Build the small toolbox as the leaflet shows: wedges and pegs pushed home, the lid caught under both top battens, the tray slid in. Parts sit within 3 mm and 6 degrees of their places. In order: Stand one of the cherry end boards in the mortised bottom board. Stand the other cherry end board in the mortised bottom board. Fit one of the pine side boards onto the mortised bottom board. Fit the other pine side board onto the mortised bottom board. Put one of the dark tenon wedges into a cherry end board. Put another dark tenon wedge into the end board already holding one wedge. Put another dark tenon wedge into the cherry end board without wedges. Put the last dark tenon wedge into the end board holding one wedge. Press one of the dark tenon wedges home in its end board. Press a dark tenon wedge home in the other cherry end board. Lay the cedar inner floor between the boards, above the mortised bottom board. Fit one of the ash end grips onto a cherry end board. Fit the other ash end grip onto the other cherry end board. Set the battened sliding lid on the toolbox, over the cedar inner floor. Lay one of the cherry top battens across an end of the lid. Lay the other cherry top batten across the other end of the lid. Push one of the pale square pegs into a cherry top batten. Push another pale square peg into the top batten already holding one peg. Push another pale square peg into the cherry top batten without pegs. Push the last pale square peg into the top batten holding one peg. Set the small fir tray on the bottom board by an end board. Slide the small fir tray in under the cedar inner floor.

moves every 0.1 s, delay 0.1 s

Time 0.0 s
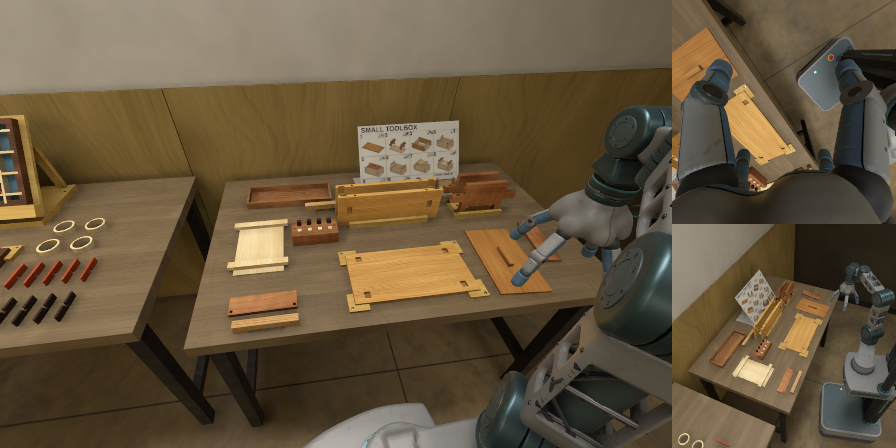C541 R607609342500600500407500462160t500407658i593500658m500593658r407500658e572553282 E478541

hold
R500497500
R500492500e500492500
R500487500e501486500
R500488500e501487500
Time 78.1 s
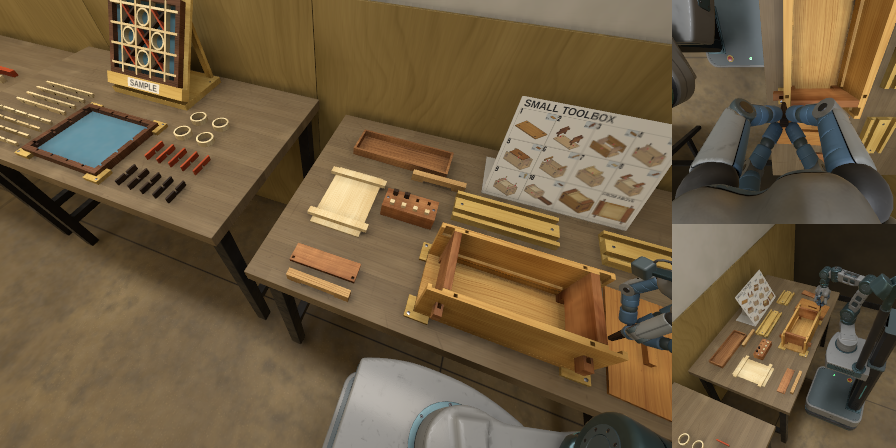C554 R625624281499600500592501539013t500484656i517500656m500516656r484500656e583549224 E522554

R507538486
R504538492500500499500
R502531497
R501523499
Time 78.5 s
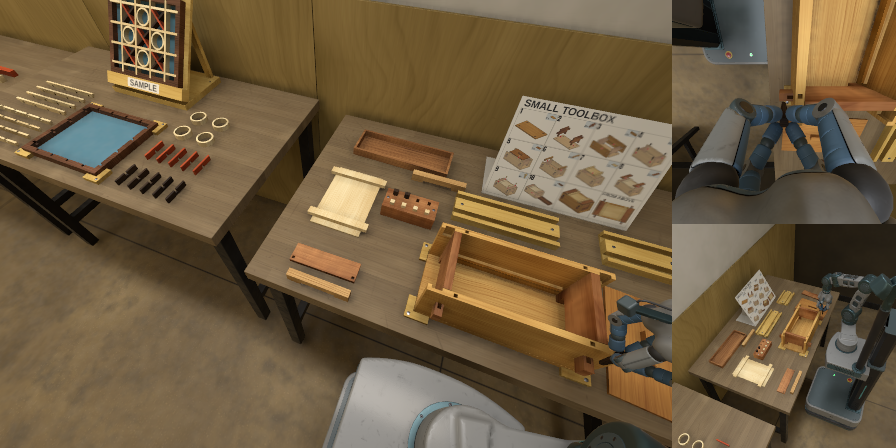C554 R627640277499600500592501539013t500484656i517500656m500516656r484500656e584548225 E522554

R500512500
hold
hold
R501500504500499500500
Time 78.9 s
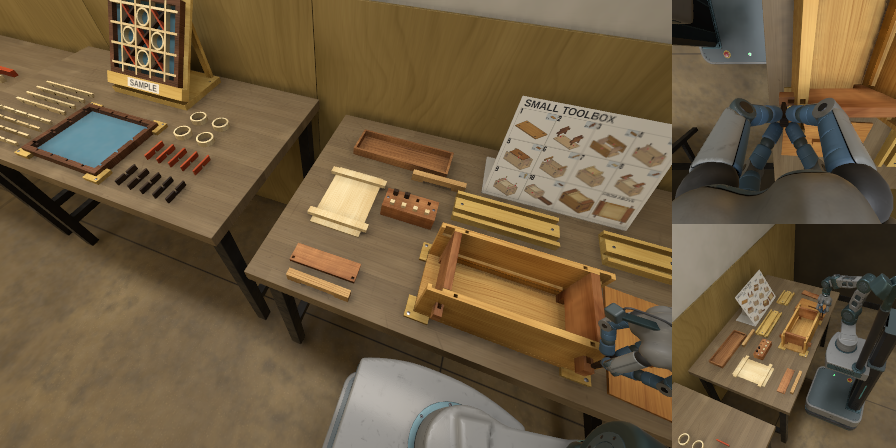C554 R627643277500600500592500539013t500484656i517500656m500516656r484500656e585548226 E522554

R502501507501498500500
R503503507
R502504505
R501505503
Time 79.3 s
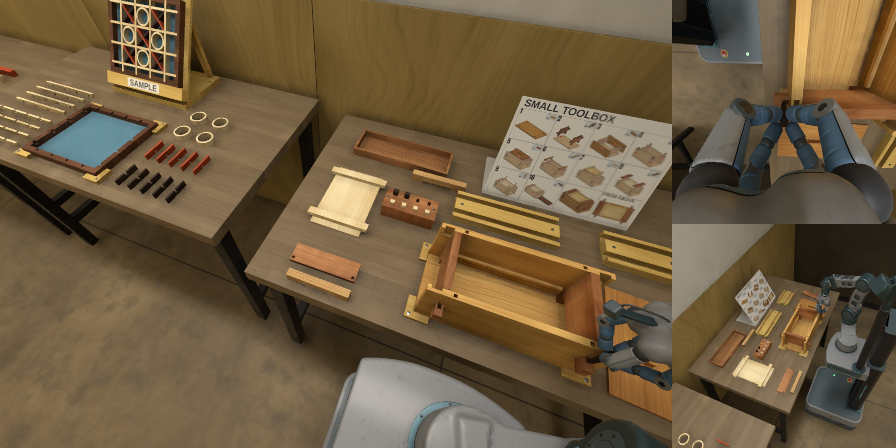C554 R628644279500600501591500540013t500484656i517500656m500516656r484500656e587548229 E522554

R500505502
R500504500
R500503500
R500502500
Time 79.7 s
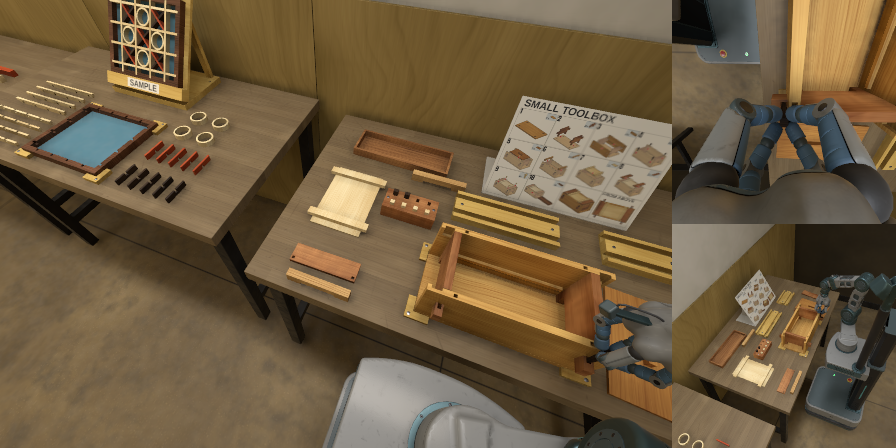C554 R628646280500600501591500540013t500484656i517500656m500516656r484500656e587547230 E522554

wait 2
R500499500t500506497i491500496m501490495r509500496
Rt500502499i497500499m500497499r503500499
Rt500499500i501500500m500501500r499500500
Rt500497500i503500500m500503500r497500500
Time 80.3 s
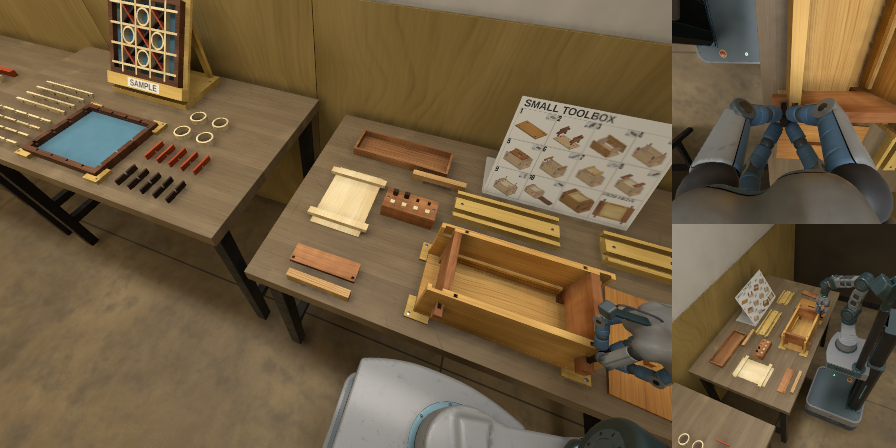C554 R628646280500600501591500540015t500483656i517500656m500517657r483500657e587547230 E522554

Rt500497500i503500500
Rr498500500
Rt500498500m500502500r498500500
Rt500498500i502500500m500503500r497500500
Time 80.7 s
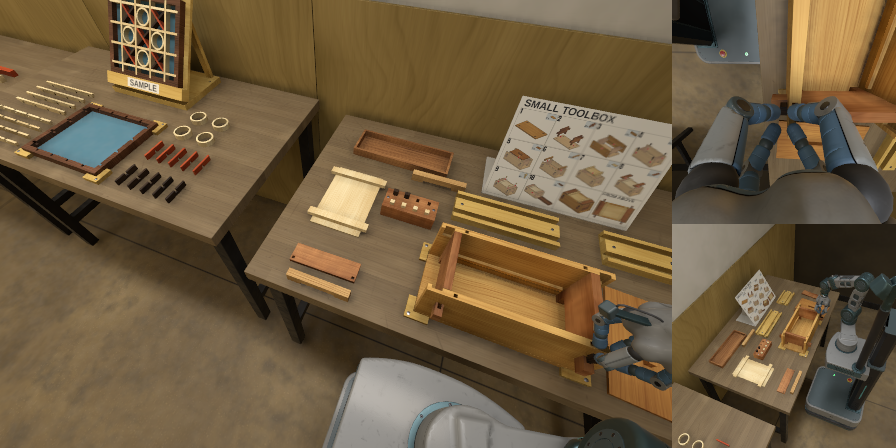C554 R628646280500600501591500540020t500480657i520500657m500519657r481500657e587547230 E522554

Rt500498501i502500501m500503501r497500501
Rt500498501
hold
Ri501500500
R500497500
R499486502
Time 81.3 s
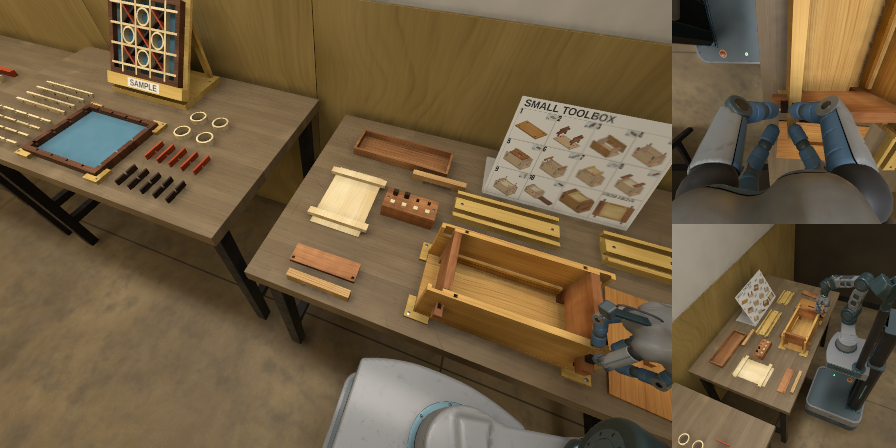C554 R628645280500600501591500540026t500477657i523500657m500522657r477500657e587547229 E522554

R497476506t500498500i502500500m500502500r498500500
R488476519
R480482533e506500507
R475492543
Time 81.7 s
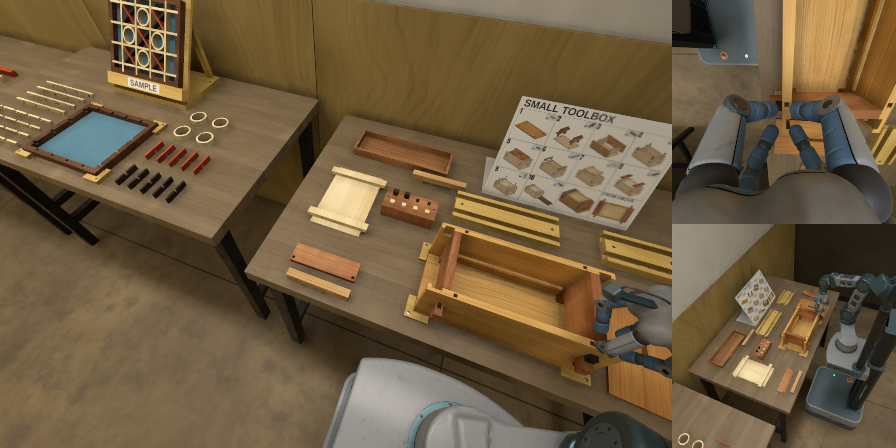C554 R622636290500600501591500540030t500475657i524500657m500524658r476500658e587548229 E522554

R473501545
R472505546
R472505546
R473504545
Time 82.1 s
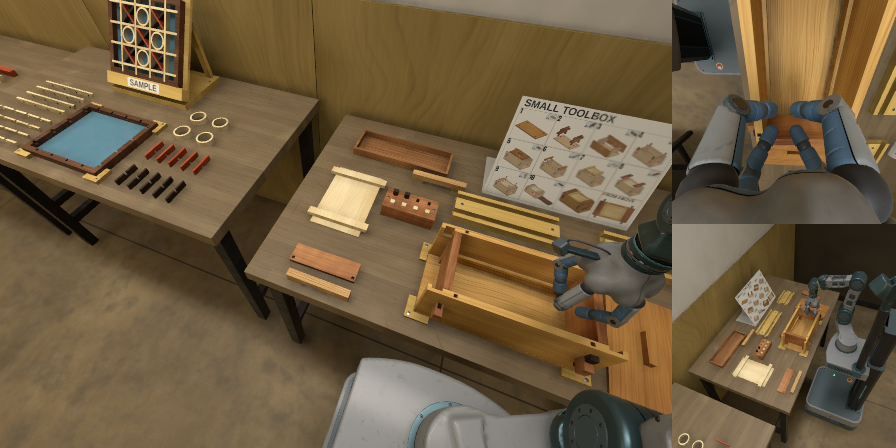C554 R610638309500600500591500540030t500475657i525500657m500524658r476500658e591547242 E522554

R473504546501501500500
R472505546
R472505545
R473504545
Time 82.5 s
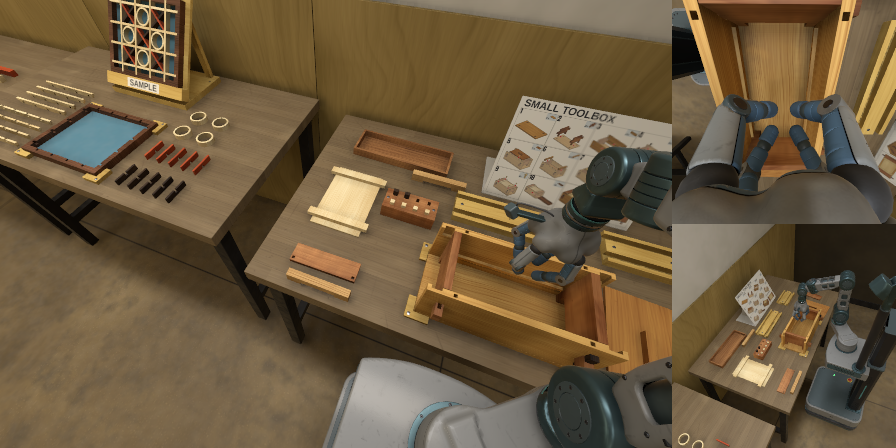C554 R600639327500600501592500539030t500475657i525500657m500524658r476500658e591547260 E522554

R473504546
R472505546
R472505545
R473505545
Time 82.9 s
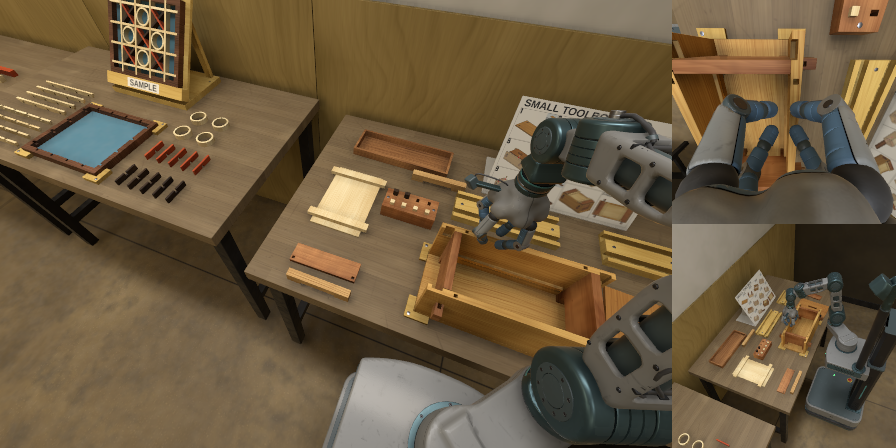C554 R588641347500600501592500540030t500475657i525500657m500524658r476500658e587549279 E522554

R473504545
R472504546
R472505546e486515542
R473505545
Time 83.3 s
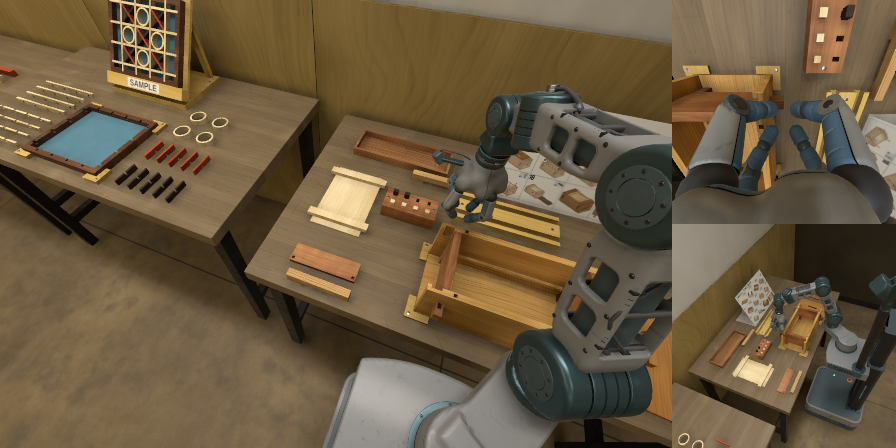C554 R576643366500600500592500539030t500475657i525500657m500524658r476500658e581555298 E522554

R473505545
R472505546501501500500
R473506545
R476512541
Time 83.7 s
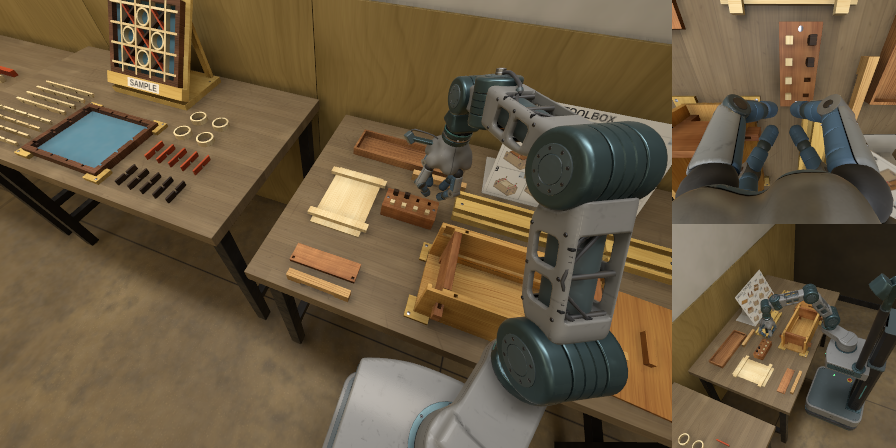C554 R562646388500600500592500539030t500475657i525500657m500524658r476500658e572563316 E522554

R478520536
R484528527
R490533518
R496530509
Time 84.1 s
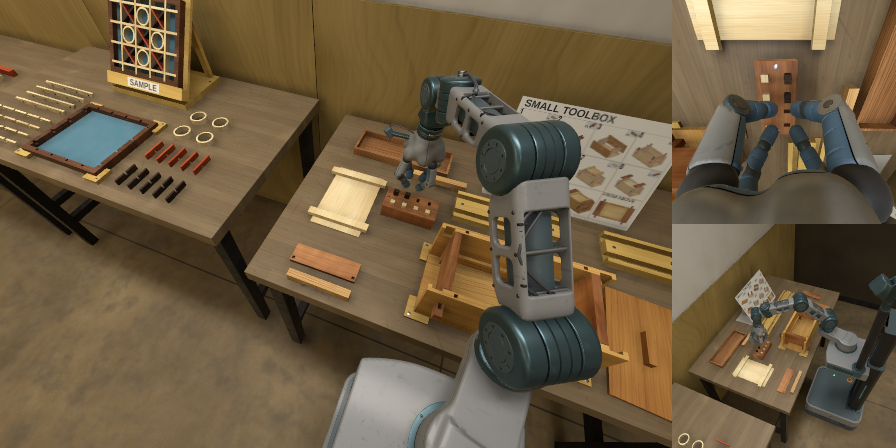C554 R556657398500600500592500539030t500475657i525500657m500524658r476500658e566573329 E522554

R499522503
R500511499
R501503499
hold
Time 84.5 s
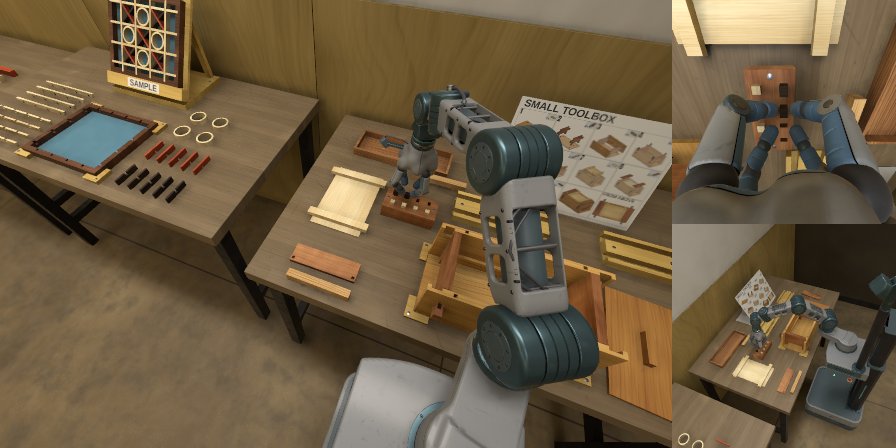C554 R556663399500600501592499539030t500475657i525500657m500524658r476500658e565575330 E522554

hold
R500507500
R500513500500500499500t500505500i495500500m500495500r505500500
R500515500
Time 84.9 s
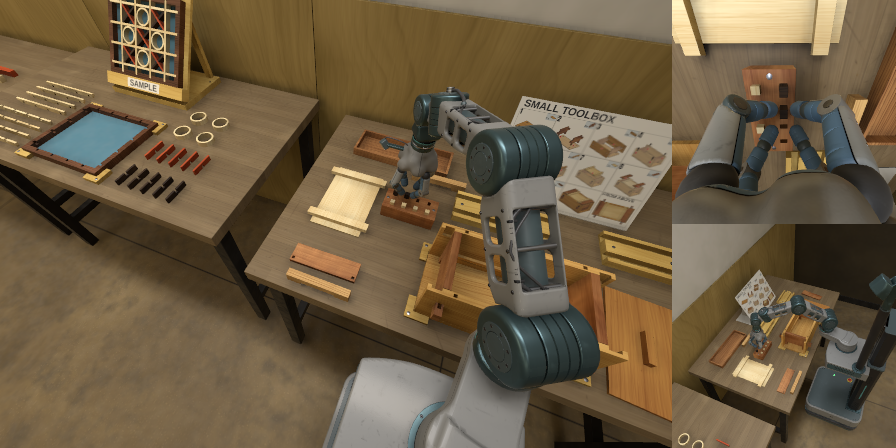C554 R556667399501600501592499539026t500478657i523500657m500522658r477500658e565576331 E522554

R500512500t500505500m500495500r505500500
R500506500t500505500i495500500m500495500r505500500
Rt500504500i495500500m500495500r505500500
Rt500503499i496500498m500495498r505500498
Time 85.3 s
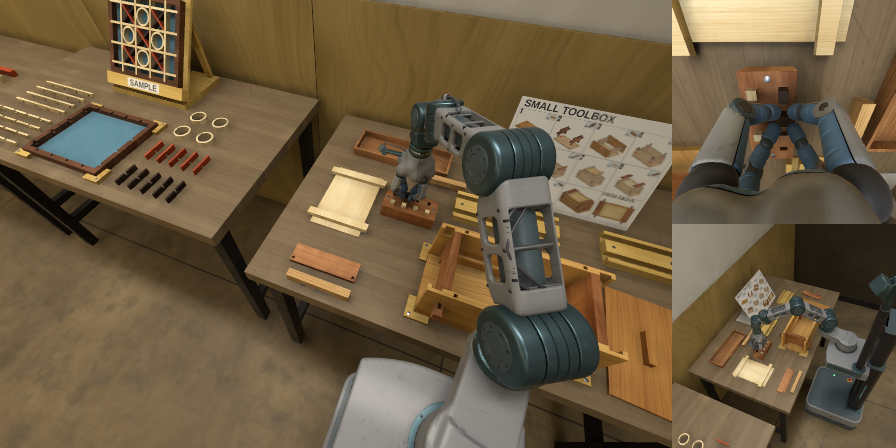C554 R556669399501600501592499539017t500482658i518500658m500518658r482500658e565577332 E522554

Rt500506497i491500495m500490495r509500495
Rt500509495i486500492m500485492r514500492
hold
R500498500
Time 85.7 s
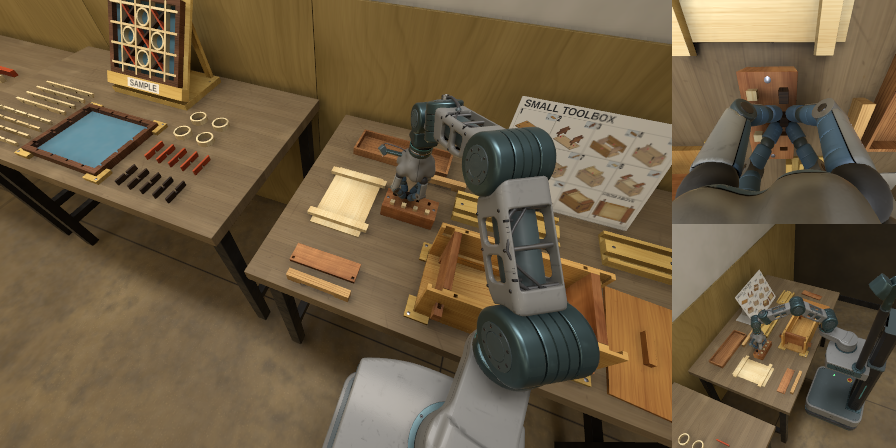C554 R556669399501600501592499539013t500484657i517500656m500516657r484500657e565577332 E522554

R500488500r513500493
R500477500e502495495
R500470500
R500468498
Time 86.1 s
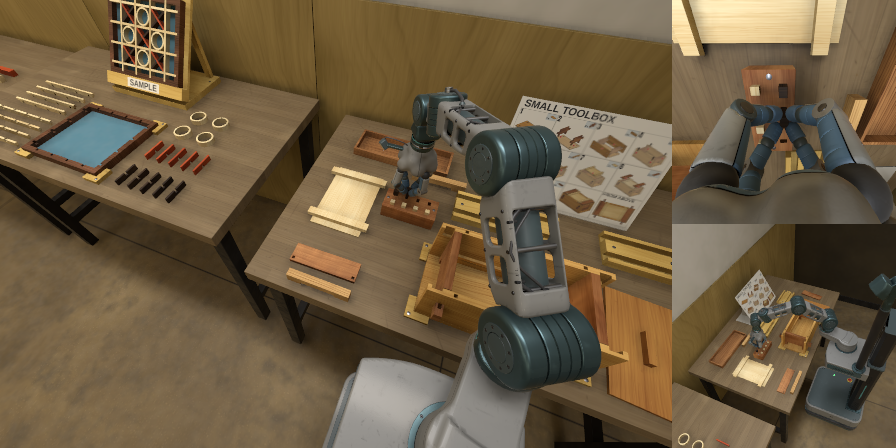C554 R556659399501600502592499539013t500484657i517500656m500516657r484500657e565575330 E522554

R500471487
R500475474
R502480461
R501484453
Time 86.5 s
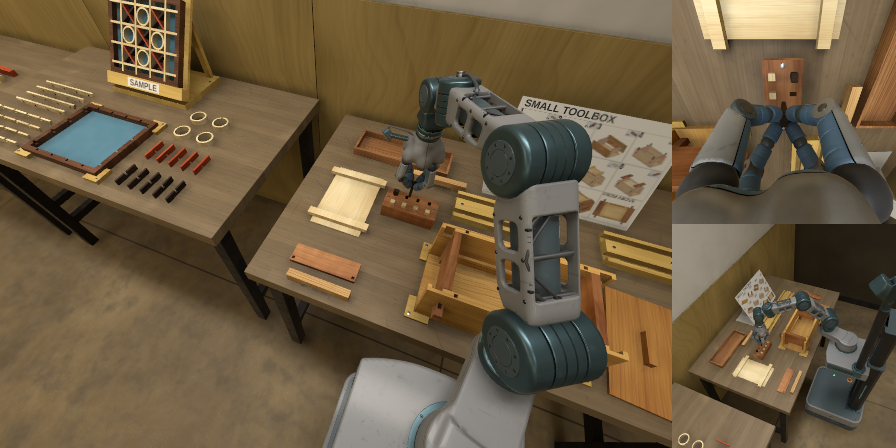C554 R556649386501600502592498539013t500484657i517500656m500516657r484500657e568565319 E522554

R501486449
R501486448
R501486448
R501486448
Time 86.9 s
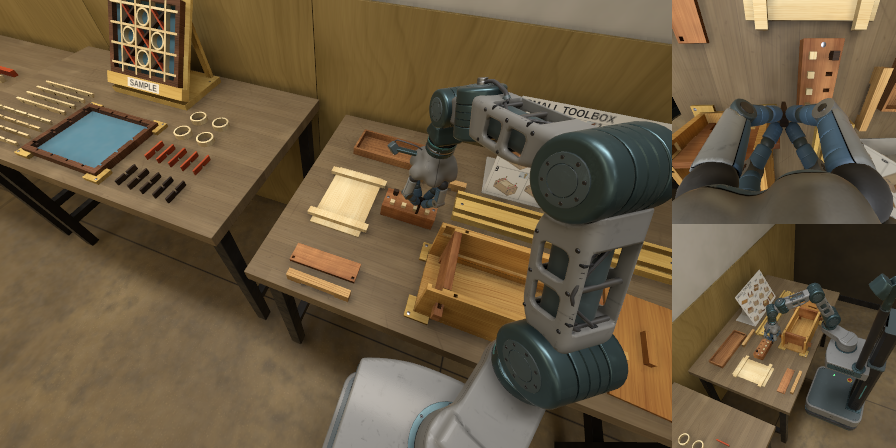C554 R557643367501600502592498539013t500484657i517500656m500516657r484500657e573554299 E522554

R501486448498500500500
R501487448
R501487448
R501486448
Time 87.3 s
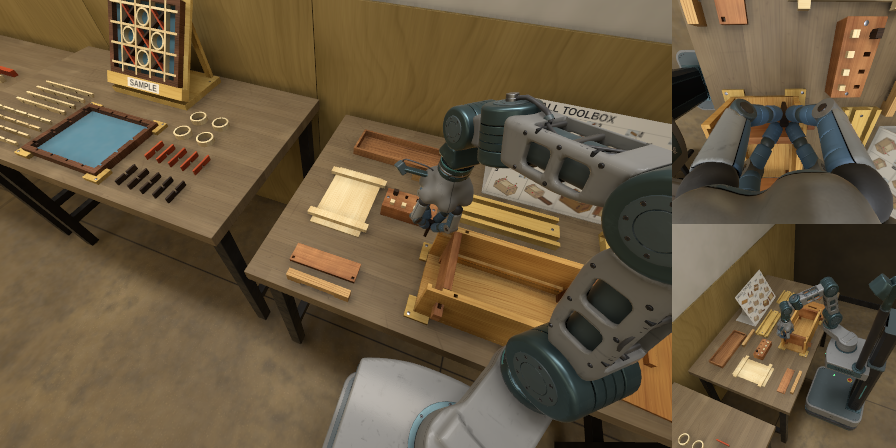C554 R557638345501600502592498539013t500484657i517500656m500516657r484500657e579548279 E522554

R501486448
R501486448
R501486448
R500487449
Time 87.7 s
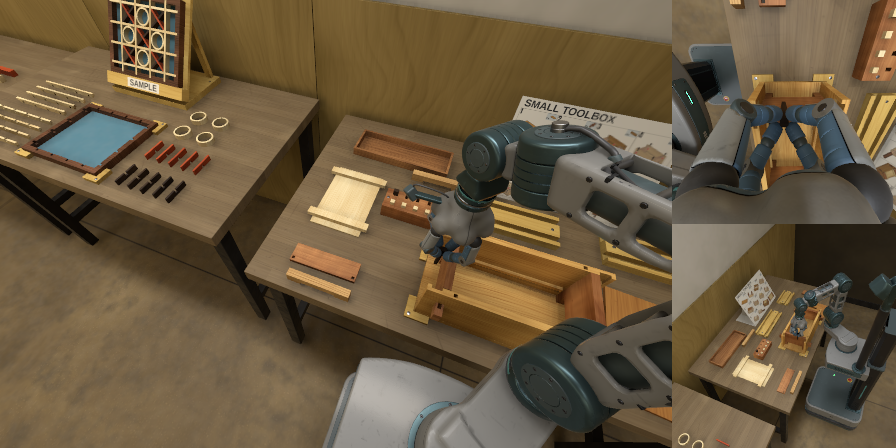C554 R558632322501600502592498539013t500484657i517500656m500516657r484500657e588548259 E522554

R500494451e527506465
R501504457e524504473
R501518473
R500529489
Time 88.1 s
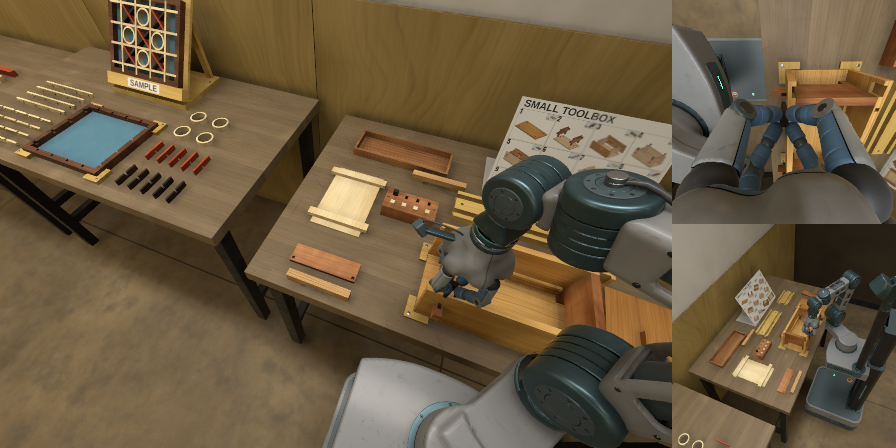C554 R558633306501600502592498539013t500484657i517500656m500516657r484500657e597550248 E522554

R499530498i488500494m500485492
R499522500499499501500e491494506
R500511499
hold
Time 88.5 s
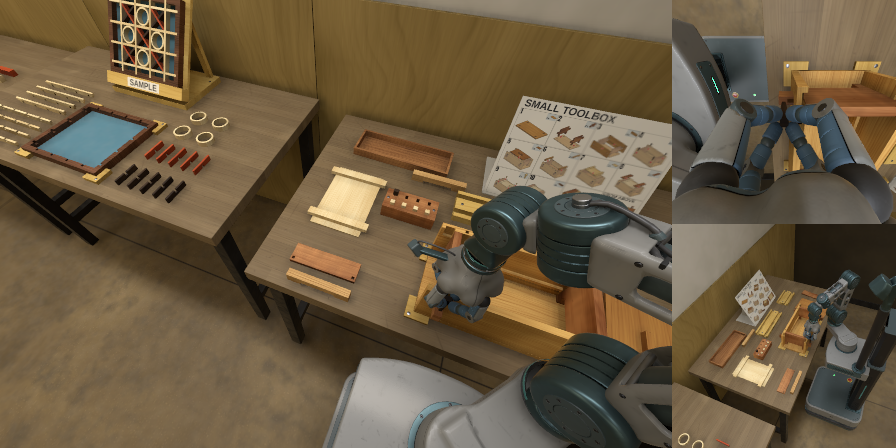C554 R558643305501600500592499539013t500484657i517500656m500516657r484500657e595548250 E522554

hold
hold
R502501503
R503502507500501499500
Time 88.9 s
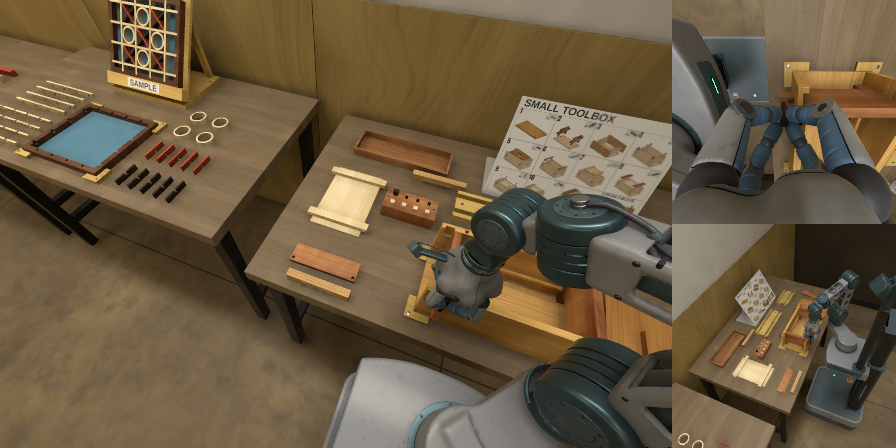C554 R558643305501600500592499540013t500484657i517500656m500516657r484500657e594548250 E522554

R503503508
R502504506
R501504503
R500505501
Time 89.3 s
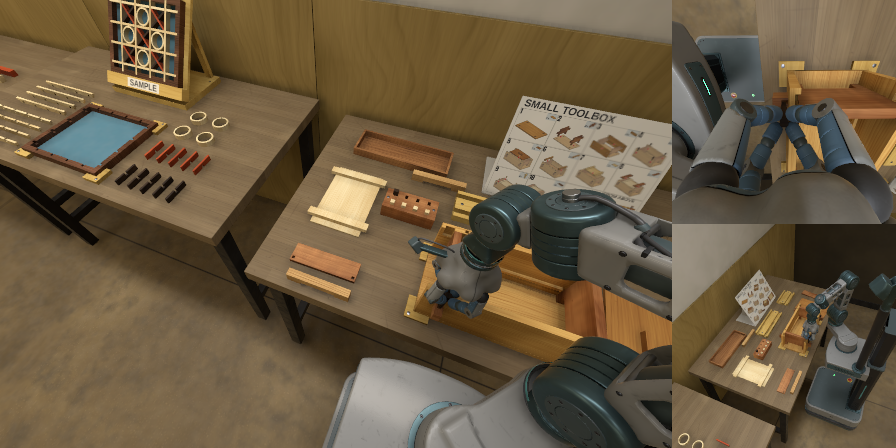C554 R559645307501600500592499539013t500484657i517500656m500516657r484500657e593548252 E522554

R500504500
R500503500
hold
hold
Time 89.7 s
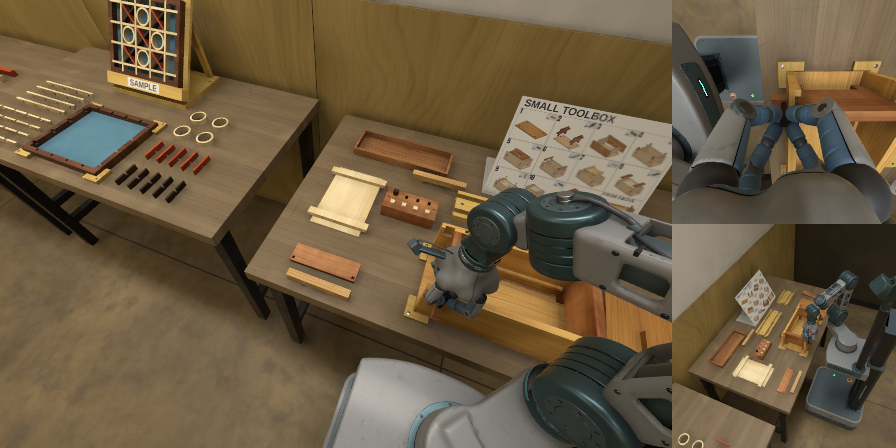C554 R559646307501600500592499539013t500484657i517500656m500516657r484500657e592548253 E522554

hold
Rt500504498i494500497m500492496r506500497
R500499500t500499500i501500500m500501500r499500500
Rt500498500i502500500m500502500r498500500
Rt500496500i504500500m500504500r496500500
hold
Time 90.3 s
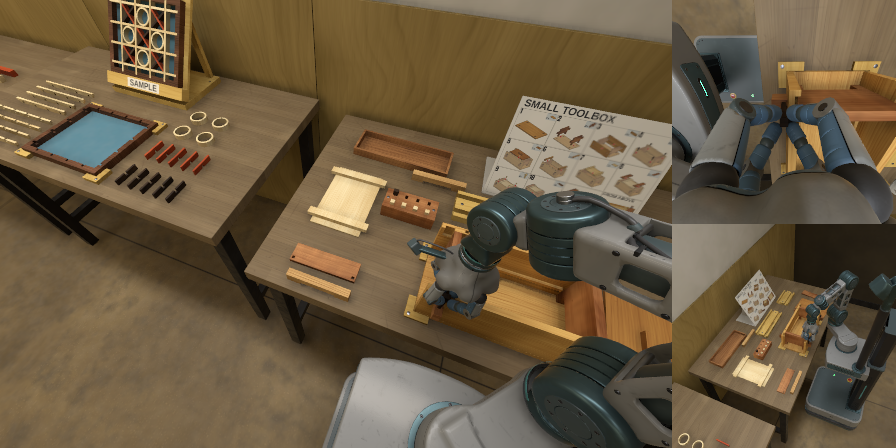C554 R559646307501600500592499539017t500482657i519500657m500518657r482500657e592548253 E522554

Rm500503500
Rt500498500r498500500
Ri502500500m500502500r498500500
Rt500498501i502500501
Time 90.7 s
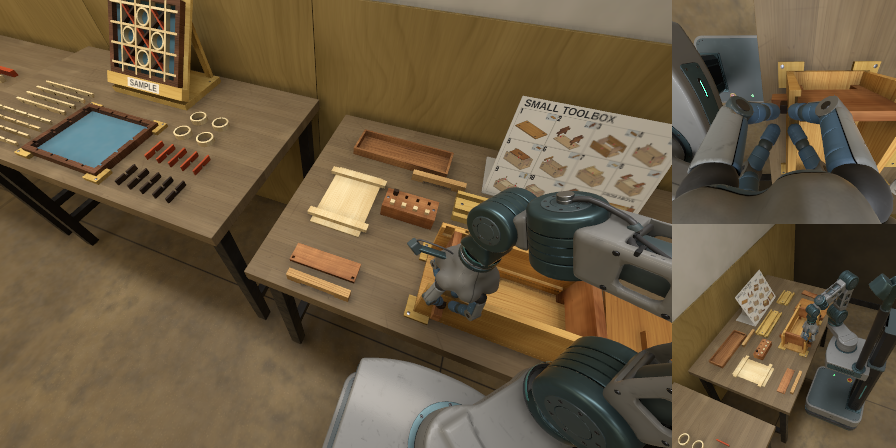C554 R559646307501600500592499539026t500478657i522500657m500522657r478500657e592548253 E522554

Rr499500501
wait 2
R500489506t500498500i501500500m500502500r498500500
R499480514
R496488530i501500500
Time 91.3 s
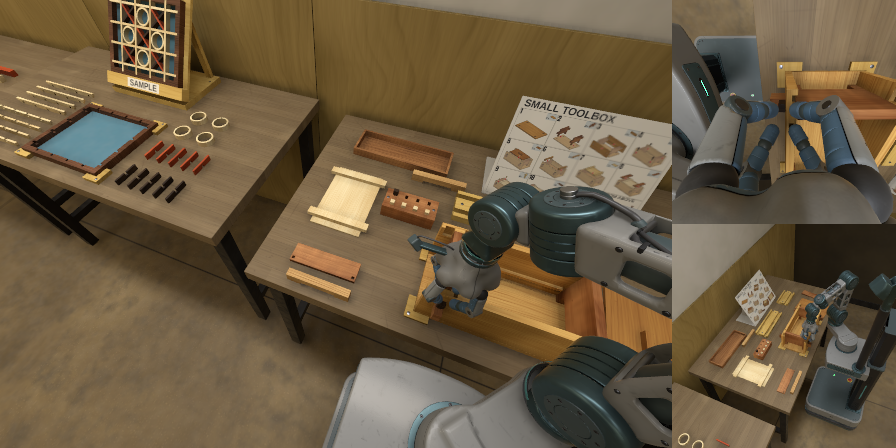C554 R559642310501600500592499539029t500476658i524500657m500524657r476500658e592548253 E522554

R494502545i501500500
R493510554
R494511555
R494511554
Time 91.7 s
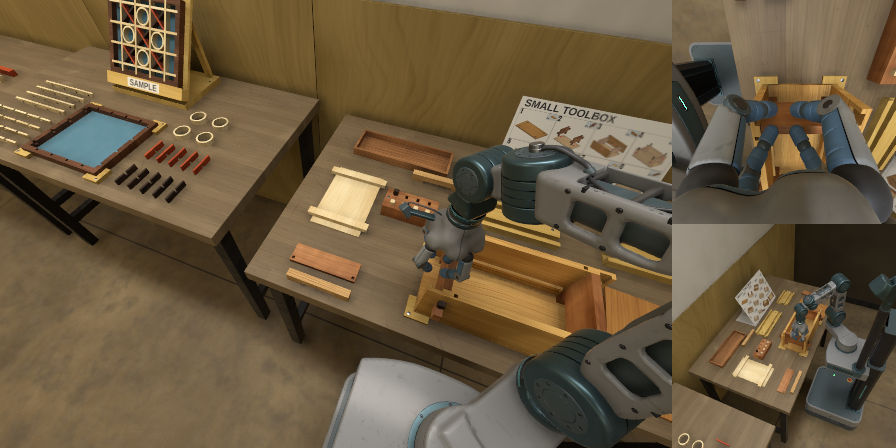C554 R556644331501600499592499539030t500475658i524500657m500524657r476500658e582548272 E522554

R494511554e484513546
R493511554e485515545
R494511553502500501500
R493511554
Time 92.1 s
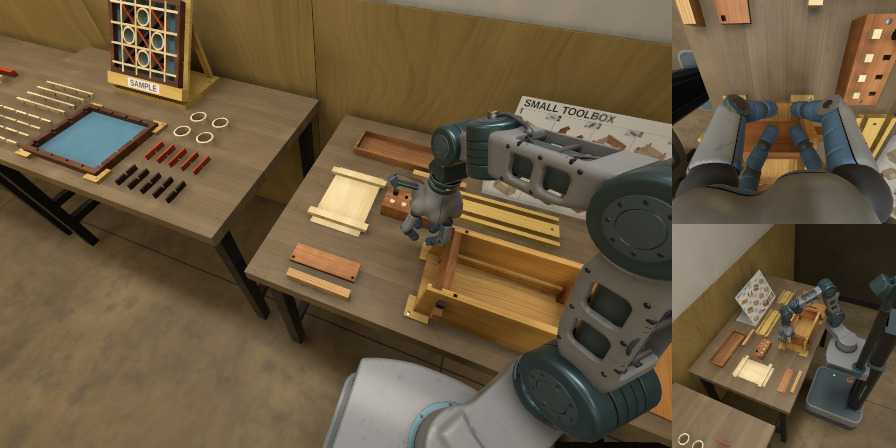C554 R554648354501600500592499539030t500475658i524500658m500524657r476500658e575554293 E522554

R493511554
R494510554
R493510554
R493511554
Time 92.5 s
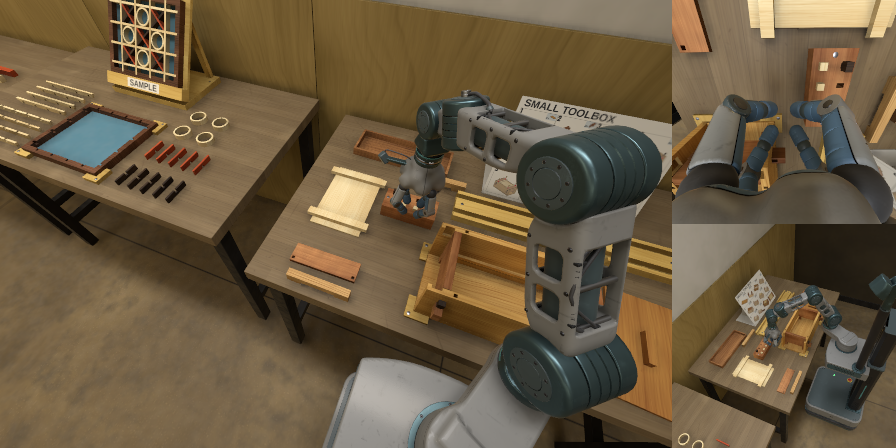C554 R551653377500600500592500539030t500475658i524500658m500524657r476500658e569563312 E522554

R494511553
R494512550
R494514544
R496516529
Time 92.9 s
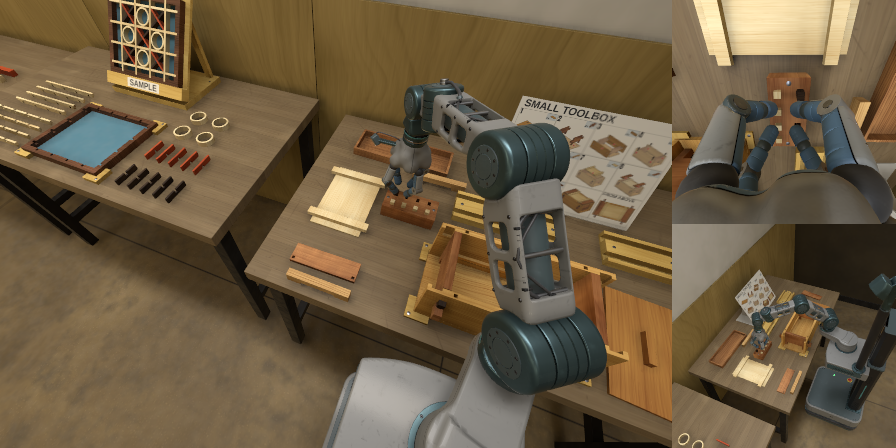C554 R549658398500600500592500539030t500475658i524500658m500524657r476500658e562575330 E522554

R498517514
R500510505
R500503502501500501500
hold
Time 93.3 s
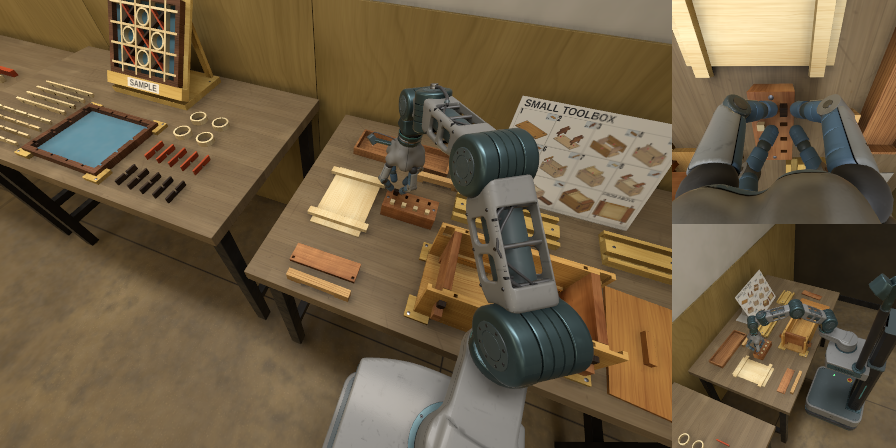C554 R548663402500600500592500539030t500475658i524500658m500524657r476500658e561579333 E522554

hold
R500507499
R499514499500500499500t500506500i495500500m500496500r505500500
R499515500
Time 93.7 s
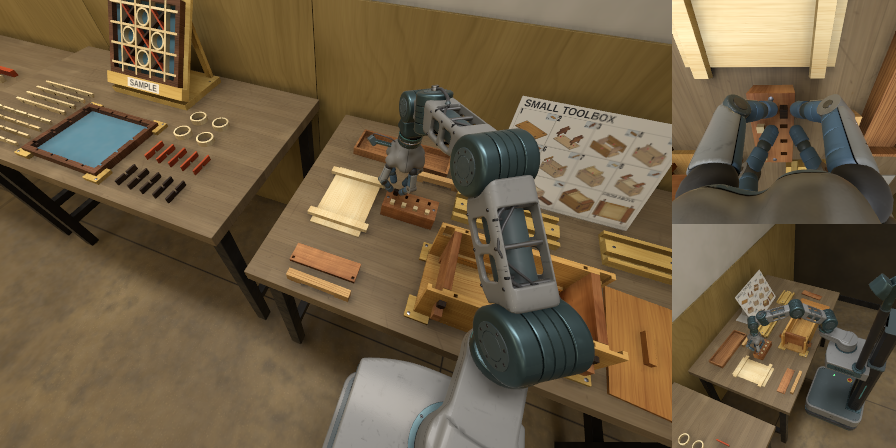C554 R548666402500600501592500538029t500476658i524500658m500524657r476500658e561580334 E522554

R499511500t500506500i495500500m500496500r505500500
R500506500t500505500i495500500m500496500r505500500
Ri495500500m500496500r505500500
Rm500496500
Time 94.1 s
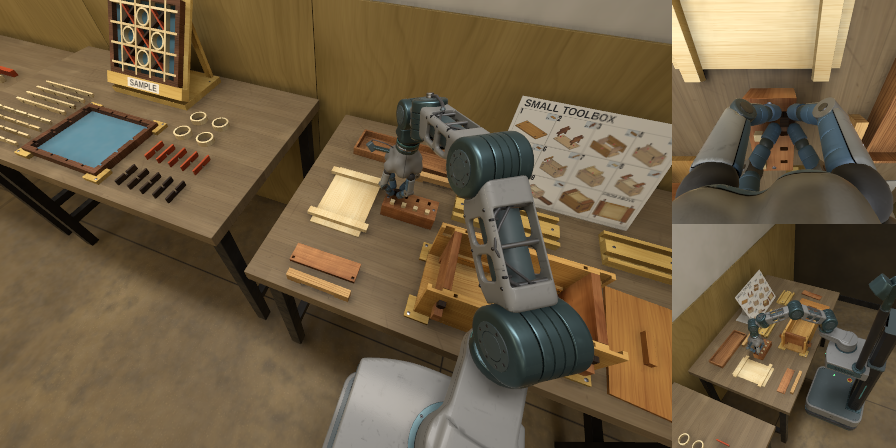C554 R548669402501600501592499539017t500483658i518500658m500519657r482500658e560581334 E522554

Rt500503498i496500498m500497498r504500498
Rt500507496i491500495m500492496r509500495
Rt500508496i489500494m500490495r510500494
R500498500m500490495r511500494
